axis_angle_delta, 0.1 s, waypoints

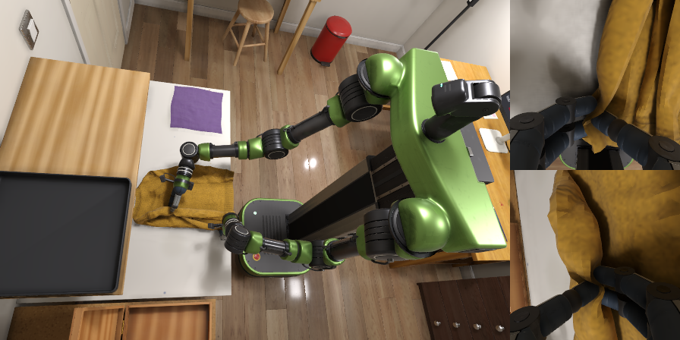R 648 23 834, 23 69 -69, 0 -71 -71, 0, tips 0 -5 141, 12 7 145, -12 9 145. L 438 99 818, 5 -4 -100, 1 -100 4, 0, tips 0 5 142, 12 -7 145, -12 -7 145. Base. Camera 629 365 2041, -24 -40 -89, -97 3 25

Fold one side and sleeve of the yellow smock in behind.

right position: 0.0 -0.2 0.0; rotation: -0.89 -0.04 0.45 0.4; thumb: 0.0 1.7 -1.0; index: 0.0 -1.8 -0.9; middle: 0.0 -1.8 -0.9
left position: -0.2 -0.6 1.0; rotation: 0.99 -0.09 -0.08 6.7; thumb: 0.0 -2.1 -1.3; index: 0.0 1.9 -1.0; middle: 0.0 1.9 -1.0
base: 0.0 0.0 0.0
